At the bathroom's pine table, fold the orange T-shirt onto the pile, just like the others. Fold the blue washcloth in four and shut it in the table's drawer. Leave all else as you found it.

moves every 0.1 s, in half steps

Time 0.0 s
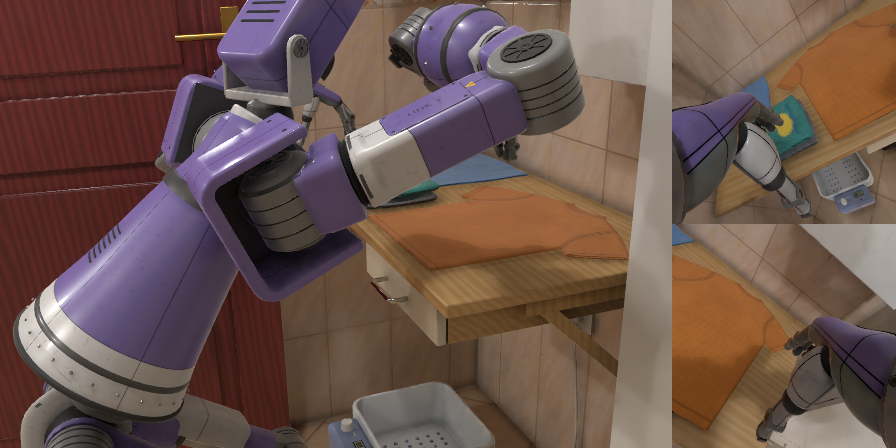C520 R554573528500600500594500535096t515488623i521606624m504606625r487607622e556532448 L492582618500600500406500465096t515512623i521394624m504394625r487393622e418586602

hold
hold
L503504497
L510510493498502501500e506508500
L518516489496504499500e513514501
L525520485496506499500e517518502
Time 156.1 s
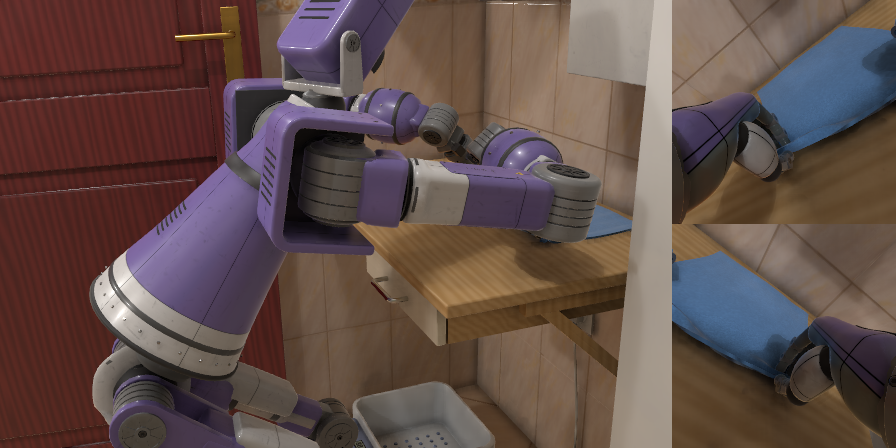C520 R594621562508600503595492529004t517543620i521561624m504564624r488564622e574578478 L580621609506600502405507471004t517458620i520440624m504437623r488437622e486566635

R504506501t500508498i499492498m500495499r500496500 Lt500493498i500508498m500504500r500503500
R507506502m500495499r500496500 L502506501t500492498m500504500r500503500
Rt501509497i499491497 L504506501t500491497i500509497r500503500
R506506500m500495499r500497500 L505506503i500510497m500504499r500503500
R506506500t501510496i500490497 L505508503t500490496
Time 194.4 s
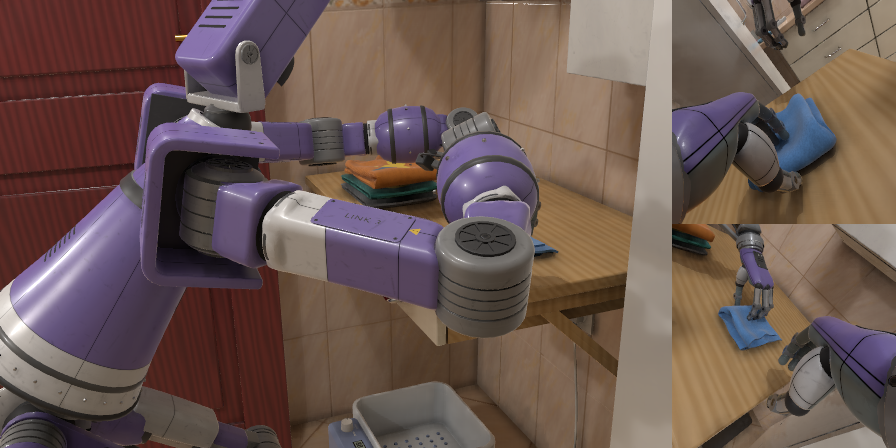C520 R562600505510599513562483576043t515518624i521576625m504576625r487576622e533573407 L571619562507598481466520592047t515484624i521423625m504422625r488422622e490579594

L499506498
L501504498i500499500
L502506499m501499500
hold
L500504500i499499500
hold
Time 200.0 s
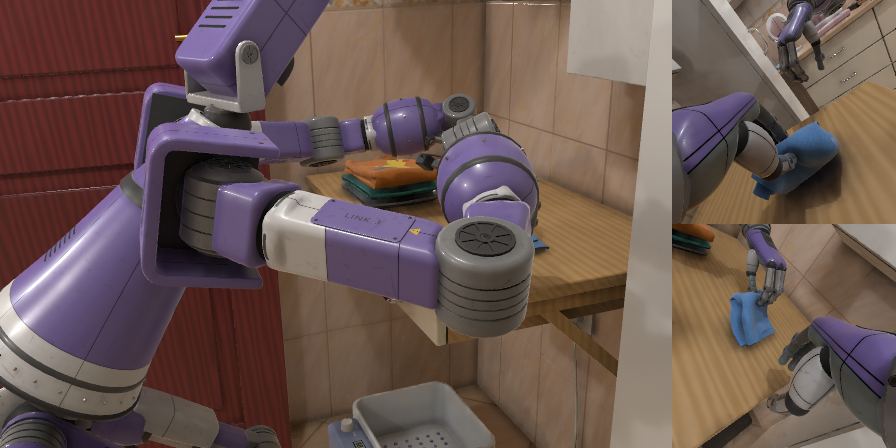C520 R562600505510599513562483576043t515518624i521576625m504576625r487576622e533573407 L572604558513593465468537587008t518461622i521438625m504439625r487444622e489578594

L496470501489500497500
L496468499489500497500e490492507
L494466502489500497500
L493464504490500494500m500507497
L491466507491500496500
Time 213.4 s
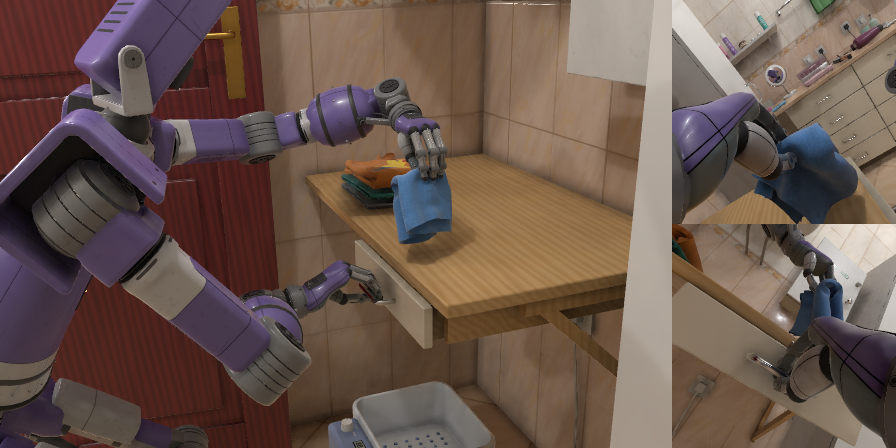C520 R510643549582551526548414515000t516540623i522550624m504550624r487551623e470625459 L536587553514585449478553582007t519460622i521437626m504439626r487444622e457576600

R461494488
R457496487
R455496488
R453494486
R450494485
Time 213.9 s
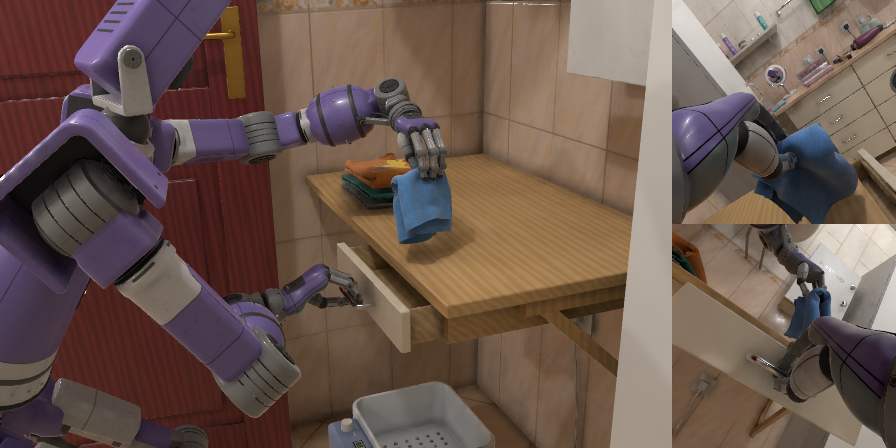C520 R500643546582551526548414515000t516540623i522550624m504549624r487551623e467628457 L536587553514585449478553582007t519460622i521437626m504439626r487444622e457576600

R448494485
R446496484
R446496484
R448496483
R450494485
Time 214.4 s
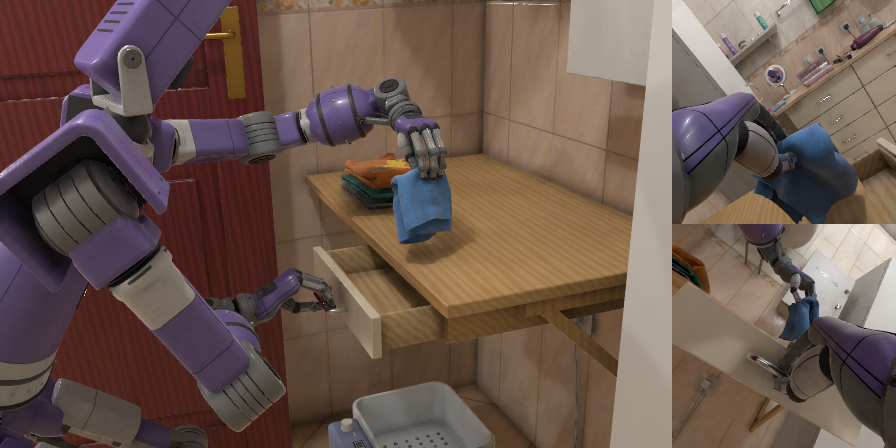C520 R488643542582551526548414515000t516540623i522551624m504549624r487552623e461631454 L536587553514585449478553582007t519460622i521437626m504439626r487444622e457576600

R450496485
R453496486
R453496486
R457496487
R458494489
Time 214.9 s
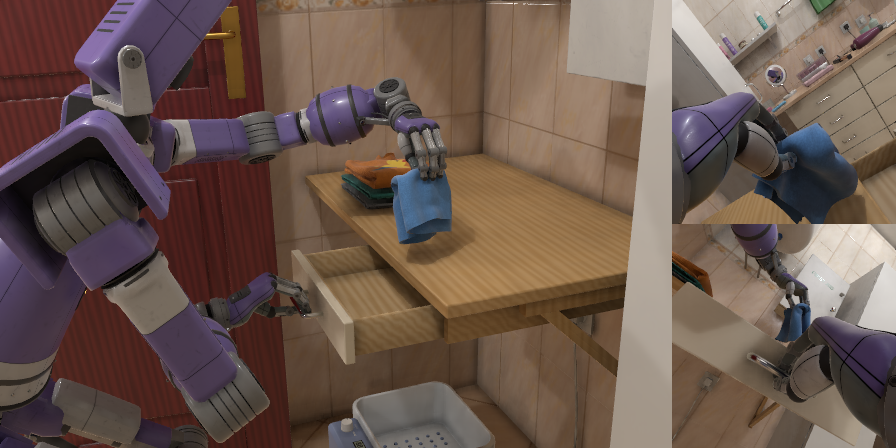C520 R477643538582551526548414515000t516541623i522551624m504549624r487552623e456634453 L536587553514585449478553582007t519460622i521437626m504439626r487444622e457576600

R464494489
R469496492
R480496495
hold
hold
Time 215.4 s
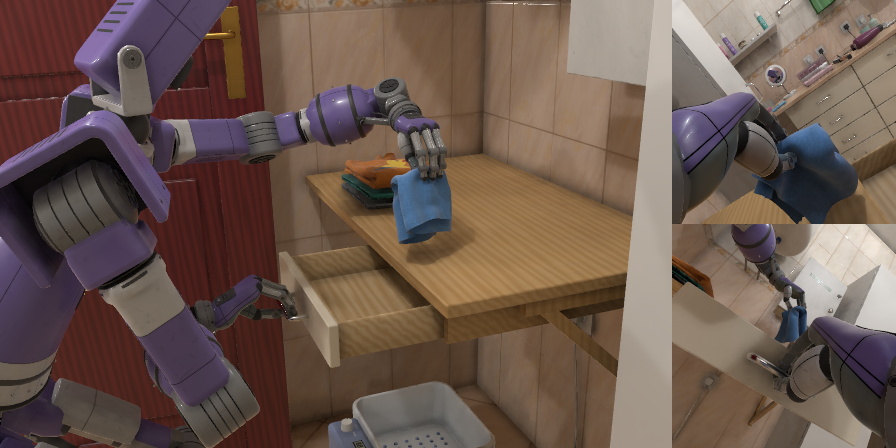C520 R471643537582550526548414515000t516541623i522551624m504549624r487551623e453636453 L536587553514585449478553582007t519460622i521437626m504439626r487444622e457576600

hold
R491494498
R489494497
R484494496
R484494496e482506495
R482494497e479508493
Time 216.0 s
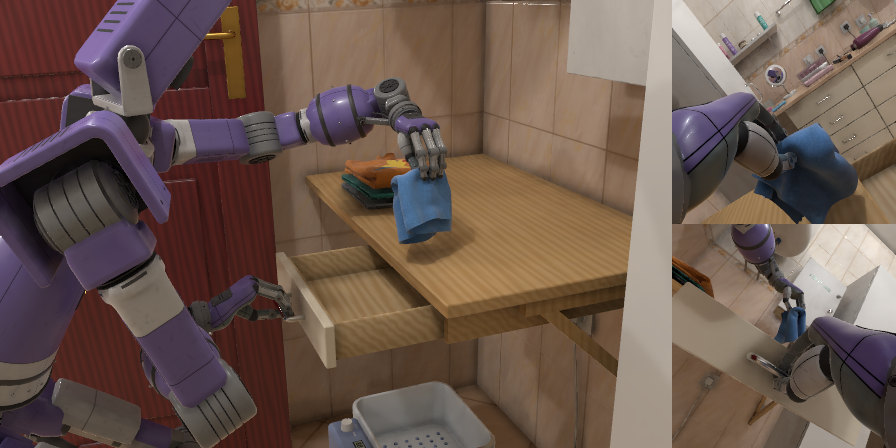C520 R470643536582551526548414515000t516540623i522550624m504549624r487551623e451636452 L536587553514585449478553582007t519460622i521437626m504439626r487444622e457576600

R484494496e482506495
R484496496e484506496
R484496496e486506495
R482494495e484506496
R482494495e484506496
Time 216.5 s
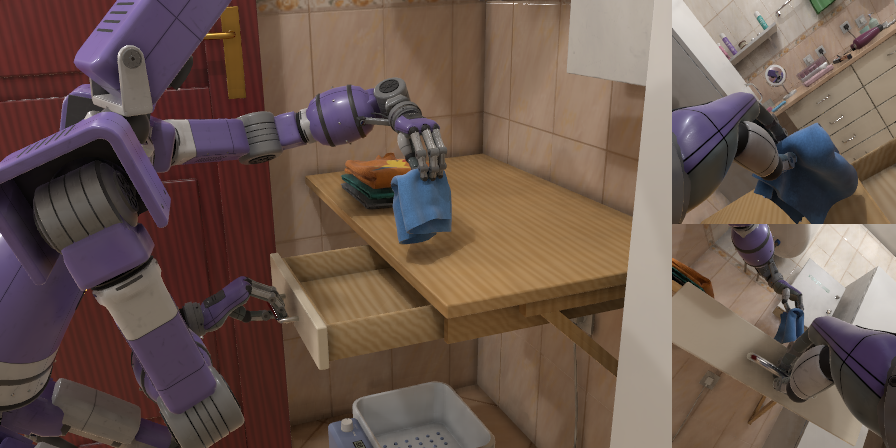C520 R467643535582551526548414515000t516540623i522550624m504549624r487551623e447638451 L536587553514585449478553582007t519460622i521437626m504439626r487444622e457576600

R484494496e484504496
R484496496e486504495
R484496496e484504496
R484494496e484506496
R484494496
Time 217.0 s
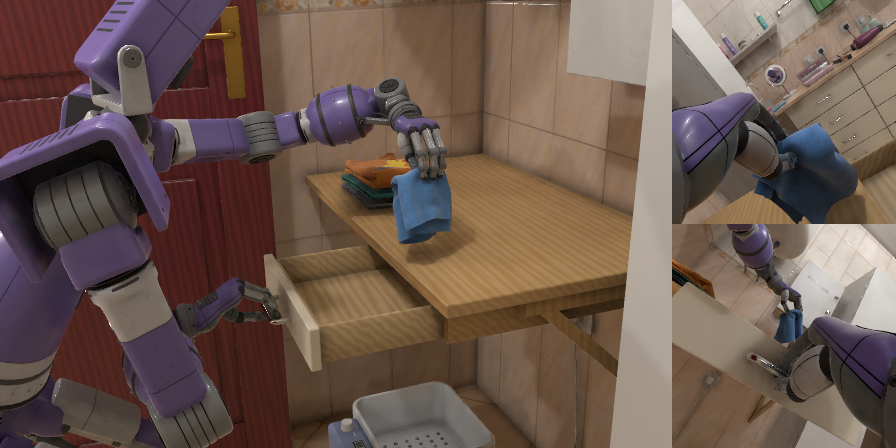C520 R464643534582551526548414515000t516540623i522550624m504549624r487551623e444639449 L536587553514585449478553582007t519460622i521437626m504439626r487444622e457576600

R484496496
R486496495
hold
hold
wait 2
L492500494
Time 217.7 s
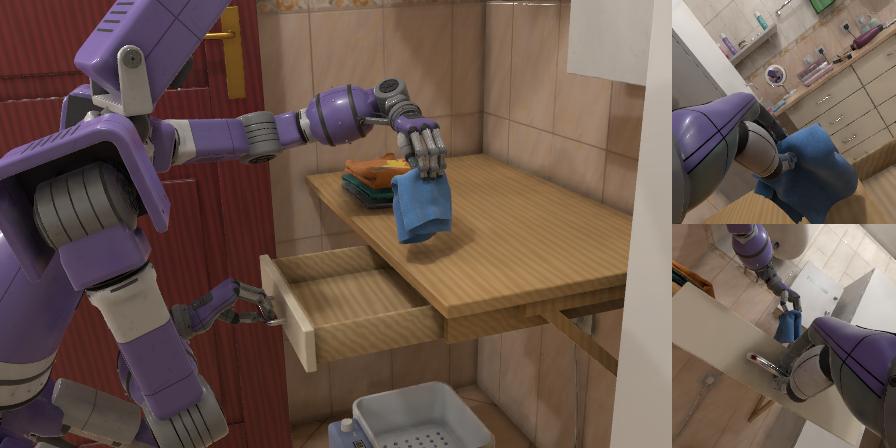C520 R462643534582551526548414515000t516541623i522550624m504549624r487551623e443639449 L536587553514585449478553582007t519460622i521437626m504439626r487444622e457576600

L484500488
R496494499 L477500484
L474500482
L473500478
L473500478500498500500
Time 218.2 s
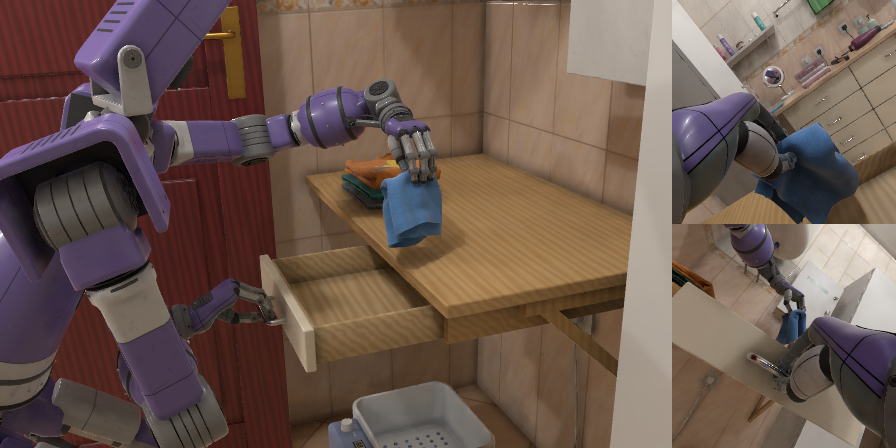C520 R462643534582551526548414515000t516540623i522550624m504549624r487551623e443639449 L531587549514585449478553582007t519460622i521437626m504439626r487444622e452578603

L471500477
L466500476
L465500472498500501500
L465502472
L463502473e471500516
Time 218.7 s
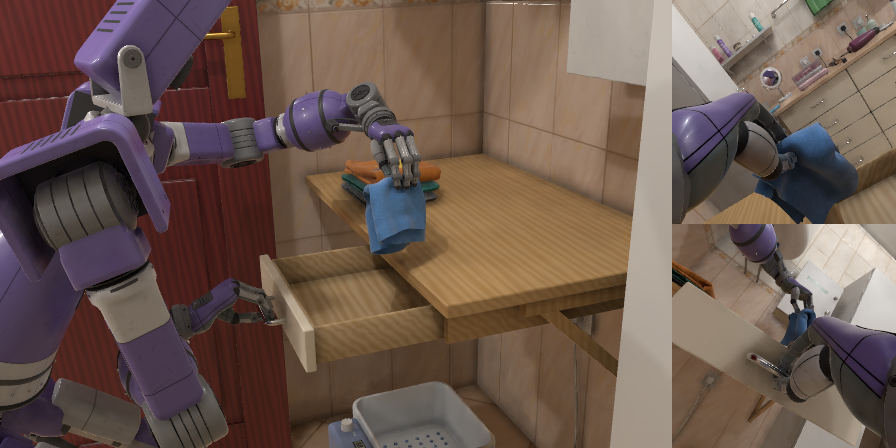C520 R462643534582551526548414515000t516540623i522550624m504549624r487551623e443639449 L523588543515585449477553582007t518460622i521437626m504439626r487444622e445580607

L463506471498498501500e471498516
L462510469
L462516469
L462520469498500499500
L462520469
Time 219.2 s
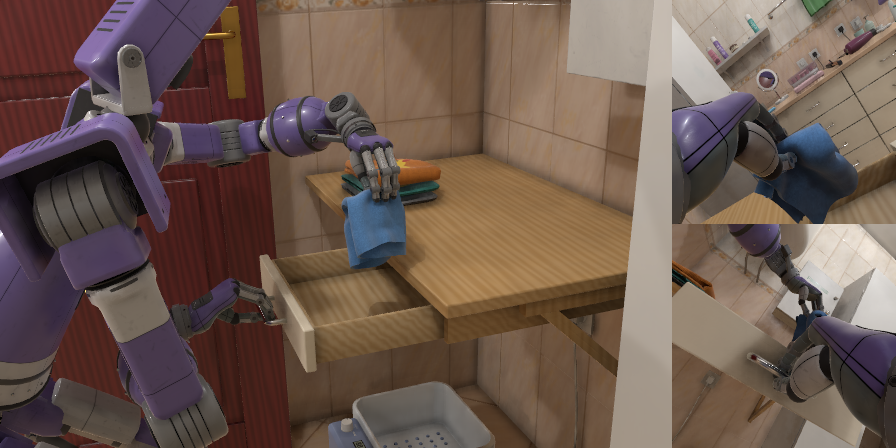C520 R462643534582551526548414515000t516540623i522550624m504549624r487551623e443639449 L513591535515584449476554581007t518460622i521437626m504439626r487444622e438581611

L462520467
L464522468
L473530476498498499500
L482540486
L488548493498500499500e486514502
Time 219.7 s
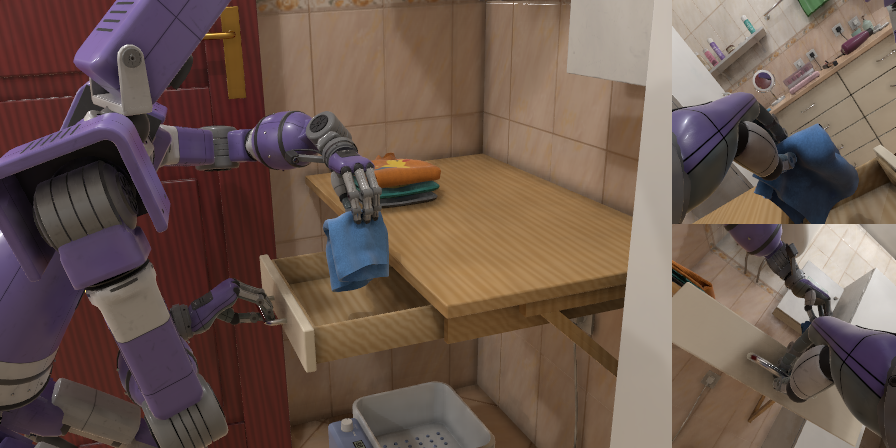C520 R462643534582551526548414515000t516540623i522550624m504549624r487551623e443639449 L505599528517584448475555580007t518460622i521437626m504439626r487444622e433584612

L491550496
L493550498498500501500
L492550500498500501500
L492548508
L492542517
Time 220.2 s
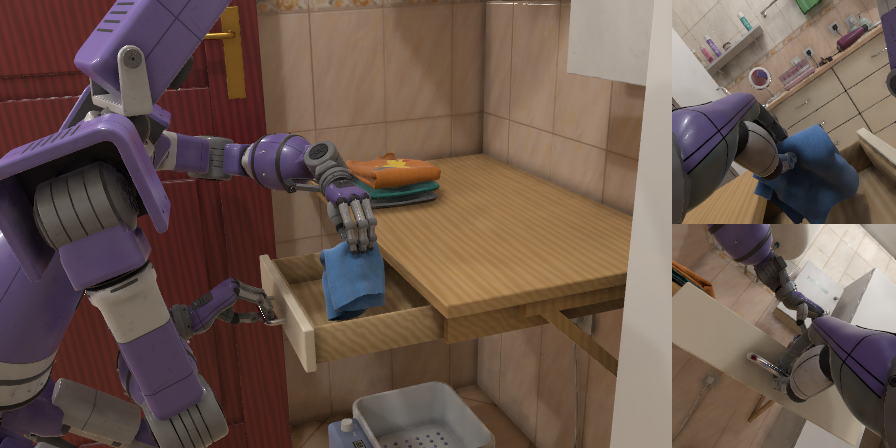C520 R462643534582551526548414515000t516540623i522550624m504549624r487551623e443639449 L503612528516583446475556579007t518460622i521437626m504439626r487444622e429589612

L492536523
L491530527502500499500
L490524532504500501500
L490520530504500501500
L490518530504500501500e486488508
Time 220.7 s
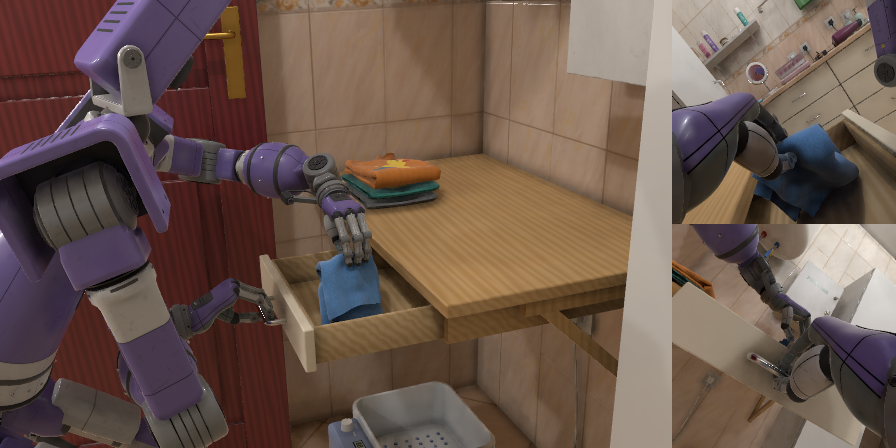C520 R462643534582551526548414515000t516540623i522550624m504549624r487551623e443639449 L501620536516584448475554580007t518460622i521437626m504439626r487444622e424590613

L489518528505500503500
L491516527507500502500
L492516525507500502500
L493514521
L492512517504500501500
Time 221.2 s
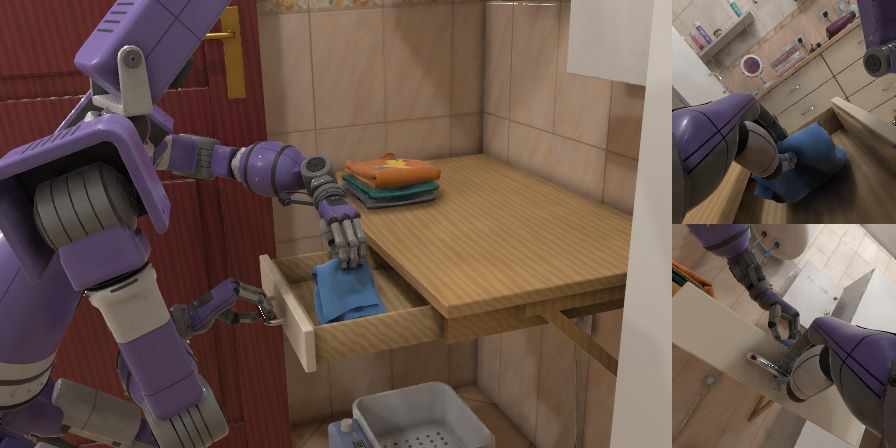C520 R462643534582551526548414515000t516540623i522550624m504549624r487551623e443639449 L498625542515587452474550583007t518460622i521437626m504439626r487444622e421588615

Lt499484494
L499502504
hold
hold
L497504503502500501500
